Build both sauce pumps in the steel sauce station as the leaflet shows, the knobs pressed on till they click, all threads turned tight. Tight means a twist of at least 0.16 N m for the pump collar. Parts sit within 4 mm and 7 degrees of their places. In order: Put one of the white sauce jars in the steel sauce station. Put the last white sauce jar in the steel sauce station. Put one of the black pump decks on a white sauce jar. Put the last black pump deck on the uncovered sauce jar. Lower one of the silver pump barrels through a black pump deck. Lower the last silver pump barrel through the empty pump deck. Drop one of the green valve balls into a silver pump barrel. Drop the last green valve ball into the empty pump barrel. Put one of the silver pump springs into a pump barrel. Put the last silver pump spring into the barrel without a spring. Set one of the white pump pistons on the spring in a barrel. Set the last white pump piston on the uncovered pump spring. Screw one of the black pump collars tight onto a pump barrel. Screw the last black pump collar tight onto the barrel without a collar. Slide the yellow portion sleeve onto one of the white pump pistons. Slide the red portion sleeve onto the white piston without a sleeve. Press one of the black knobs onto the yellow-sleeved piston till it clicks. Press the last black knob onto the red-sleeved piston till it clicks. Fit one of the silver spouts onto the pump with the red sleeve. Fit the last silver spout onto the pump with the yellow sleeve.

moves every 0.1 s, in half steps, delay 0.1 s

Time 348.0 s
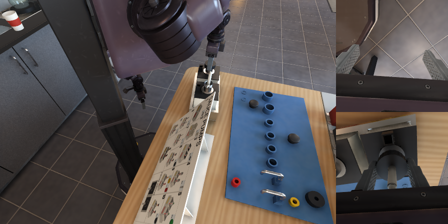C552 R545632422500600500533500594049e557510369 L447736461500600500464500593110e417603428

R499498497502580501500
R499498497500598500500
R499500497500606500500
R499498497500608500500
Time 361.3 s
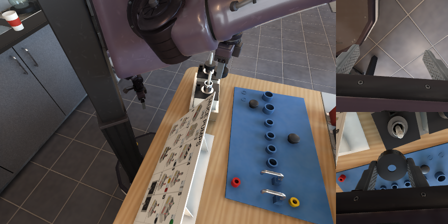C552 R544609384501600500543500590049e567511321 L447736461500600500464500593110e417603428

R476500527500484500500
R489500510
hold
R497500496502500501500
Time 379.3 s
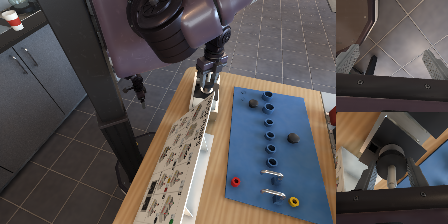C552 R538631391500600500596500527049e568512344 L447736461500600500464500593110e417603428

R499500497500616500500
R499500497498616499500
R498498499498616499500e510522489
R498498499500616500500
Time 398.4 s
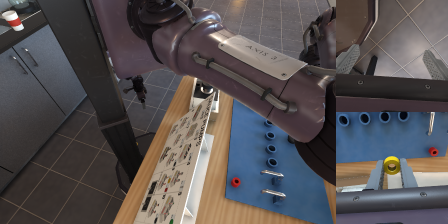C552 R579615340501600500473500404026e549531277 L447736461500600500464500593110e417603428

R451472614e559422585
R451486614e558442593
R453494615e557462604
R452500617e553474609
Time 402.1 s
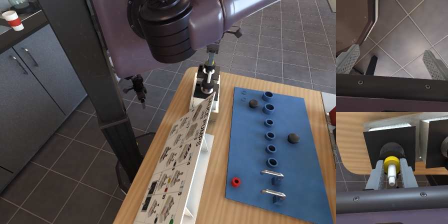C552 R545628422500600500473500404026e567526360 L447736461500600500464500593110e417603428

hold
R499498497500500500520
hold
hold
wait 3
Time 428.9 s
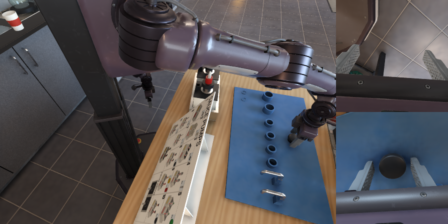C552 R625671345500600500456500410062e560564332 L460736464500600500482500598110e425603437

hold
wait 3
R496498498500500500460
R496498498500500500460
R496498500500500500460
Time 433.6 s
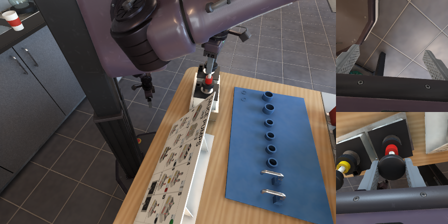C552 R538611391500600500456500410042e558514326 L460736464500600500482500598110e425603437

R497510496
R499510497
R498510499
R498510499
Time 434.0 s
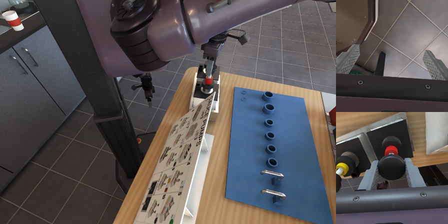C552 R538614391500600500456500410042e559516327 L460736464500600500482500598110e425603437

R496510498
R497510496
R499510497
R499512497
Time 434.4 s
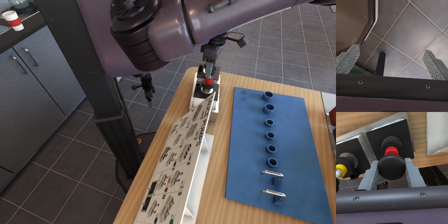C552 R538616391500600500456500410042e559517327 L460736464500600500482500598110e425603437

R499518497
R500522496
hold
hold
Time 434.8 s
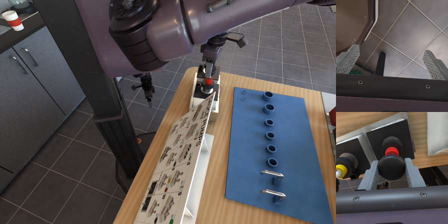C552 R538616391500600500456500410042e559517328 L460736464500600500482500598110e425603437

R498510495500500500520
R497502496
R499500497
hold
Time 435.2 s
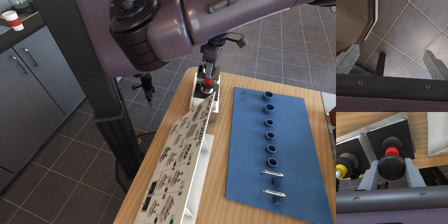C552 R538616391500600500456500410043e559517327 L461736464500600500482500598110e425603437

hold
R497496496
R497490496
R498482499
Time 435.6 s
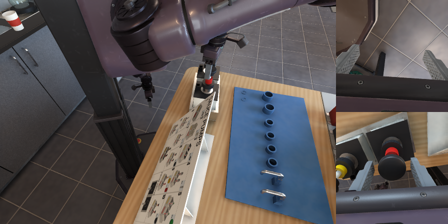C552 R538616391500600500456500410062e559517327 L460736464500600500482500598110e425603437

R498468499
R499458497
R503460488e489474481
R511468476
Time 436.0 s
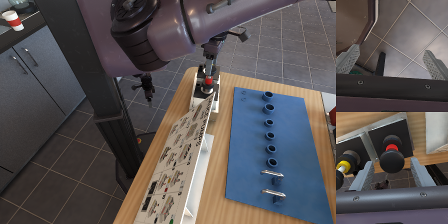C552 R538609391500600500456500410062e557512324 L460736464500600500482500598110e425603437

R520484457500498500500
R532500436500496500500
R547514414500494500500
R556526400500494500500e476516400
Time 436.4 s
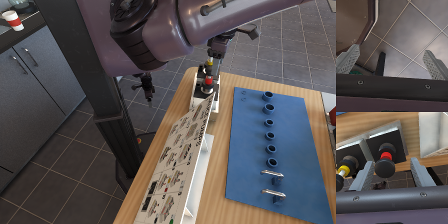C552 R544607380500600500458500409062e555513309 L460736464500600500482500598110e425603437

R556538394500496500500e469522401
R556548394500494500500
R556554394498494499500
R558556395498494499500
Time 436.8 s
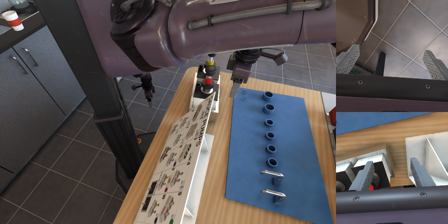C552 R556614360499600501461501408062e550517292 L460736464500600500482500598110e425603437

R558556395498494499500
R558556395501494498500
R560556396501494498500e461548446
R558556395498494499500e469554459
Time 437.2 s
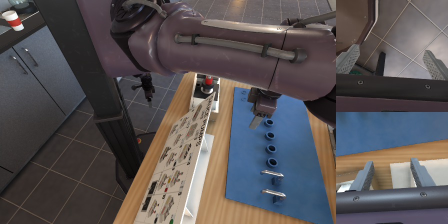C552 R570627338499600501465501406062e541526277 L460736464500600500482500598110e425603437

R557556397498494499500e473552468
R556554400499494497500
R548546412499496497500
R540536428499496497500
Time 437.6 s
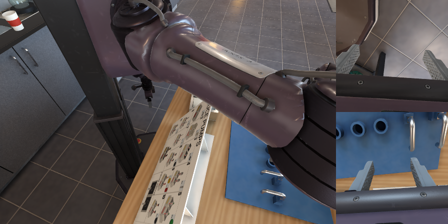C552 R584641312499600500470500405062e535537269 L461736464500600500482500598110e425603437

R529524452e502518501
R516514475500498500500e504514502
R505504489e502508501
R503498499
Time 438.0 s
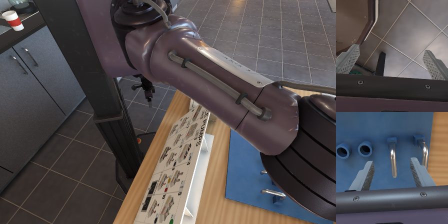C552 R590647302499600500472500404062e535540269 L460736463500600500482500598110e425603437

hold
hold
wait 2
R498498504
R497498505
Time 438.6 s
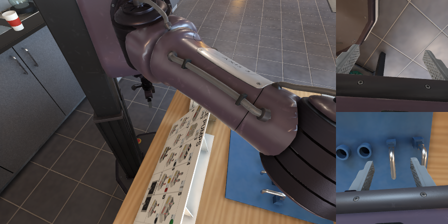C552 R590647302500600500472500404062e535540269 L460736464500600500482500598110e425603437

hold
hold
hold
R496514503500500500474
R495530502
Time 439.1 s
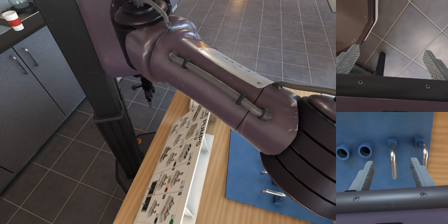C552 R590647303500600500472500404062e536541270 L460736464500600500482500598110e425603437

R496540500
R498542499
R497536501
R497524501
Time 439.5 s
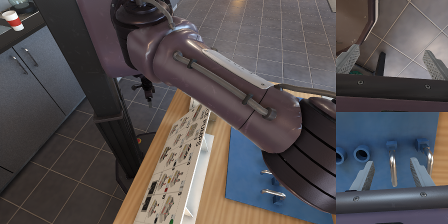C552 R590656303499600500472500404047e538544272 L461736464500600500482500598110e425603437

R497512501
R497502501
hold
hold
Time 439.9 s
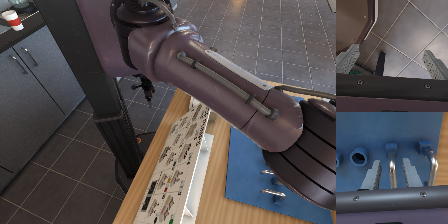C552 R590659303499600500472500404036e539545272 L460736464500600500482500598110e425603437

R499498502499500497472
hold
R497498501500500500500
hold
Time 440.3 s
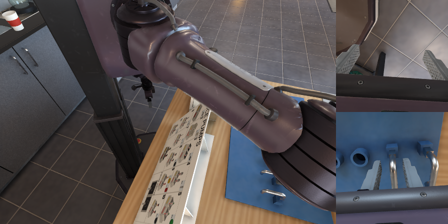C552 R590659303500600500472500404032e538545272 L460736464500600500482500598110e425603437

hold
hold
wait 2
R499496502500500500497
R499490502
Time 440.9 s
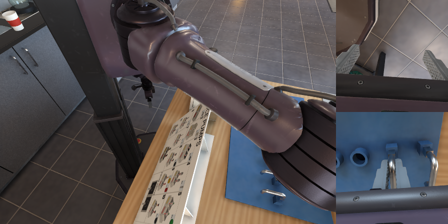C552 R590659303500600500472500404011e538545272 L460736464500600500482500598110e425603437

R499480502
R499464502
R496448503
R493432510
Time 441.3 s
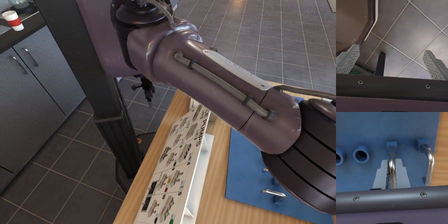C552 R590651303500600500472500404011e536542270 L461736464500600500482500598110e425603437

R484422521
R471418539e482472487
R459418560
R444418582
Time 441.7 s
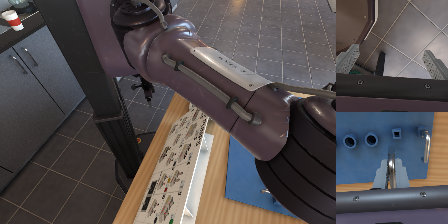C552 R585636309500600500472500404011e533538267 L460736463500600500482500598110e425603437

R433418596
R429418604500498500500e519458520
R428420606e529434533
R428418606e534418549
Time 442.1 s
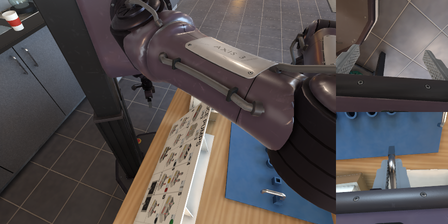C552 R569616332501600500473501404011e535528270 L460736464500600500482500598110e425603437

R426418605e533408562
R426420605501498503500e528408573
R427426603e521410578
R427438603e522426585
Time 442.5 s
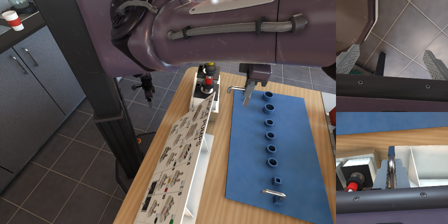C552 R554599354501600500473500404011e540508285 L460736464500600500482500598110e425603437

R426452605499498502500e527444592
R426472605e532462601
R427486603e529472607
R430494602e526480609
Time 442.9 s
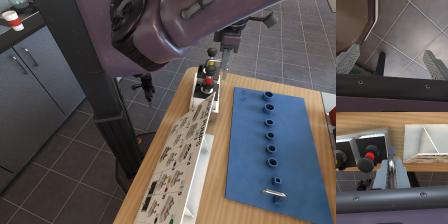C552 R540592374501600499474499403011e545500301 L460736464500600500482500598110e425603437

R433498595503498504500e519488606
R445500576e510494587
R459504554
R475518530
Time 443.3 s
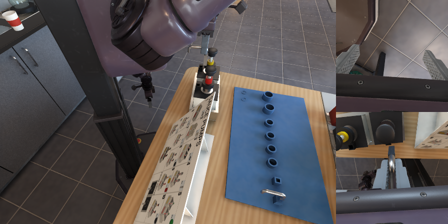C552 R527592393500600499475500403011e548496326 L460736464500600500482500598110e425603437

R487534514
R496558503
R498576499
R498578499
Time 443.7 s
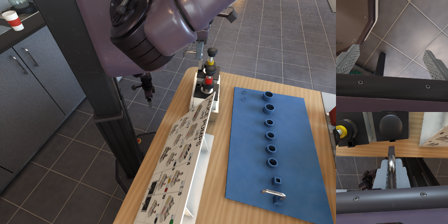C552 R526605395500600500475500403011e552503334 L460736464500600500482500598110e425603437

R496568498e514532531
R497548496
R497530496
hold
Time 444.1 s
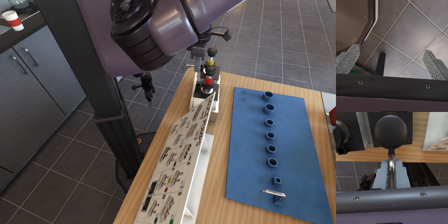C552 R525616395500600500475500403011e555508339 L460736464500600500482500598110e425603437

R499502497
hold
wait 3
R498500495
hold
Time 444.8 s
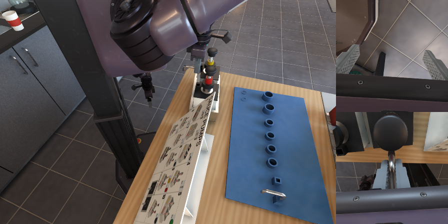C552 R526617395500600500475500403011e555509339 L460736464500600500482500598110e425603437

hold
hold
R497500496
R497506496
R499510497
